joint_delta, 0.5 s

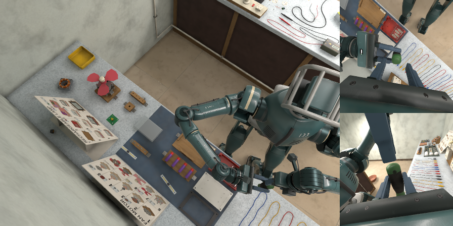R joints 97 53 -88 109 -16 46 -70, 395 -24 358, -17 96 -21, 98 18 1, 33. L joints 124 13 -81 80 123 -102 -95, 395 -13 425, 2 -15 -99, -17 97 -15, 52. Torso joints 366. Base. Camera 677 -343 1422, -36 -16 -92, -41 91 0

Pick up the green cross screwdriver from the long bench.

R500500500500500500500468 B499480493
